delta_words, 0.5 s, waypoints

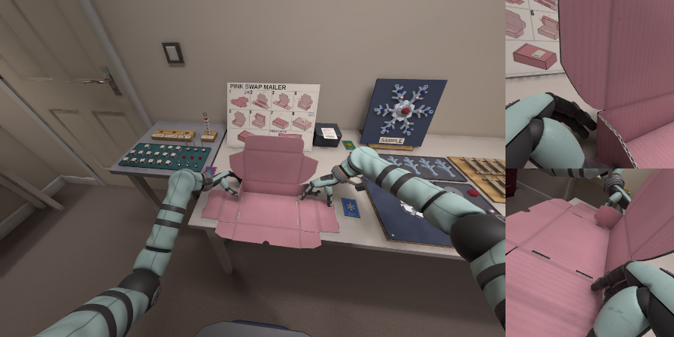R 218 522 351, -11 94 -32, -95 0 31, 59, tips 12 -10 103, 13 86 105, 5 37 63. L -60 502 401, 75 63 -21, -27 0 -96, 43, tips 12 -11 104, 18 -67 105, 3 -67 105. Base. Camera 534, -1 71 71, 100 2 0

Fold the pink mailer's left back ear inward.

R right 1 down 10 near 2 tipaway 0 close 15t498510502i498487502m500500500 L right 2 down 1 away 1 tipaway 0t502500500i500500500m500500500 B500500500
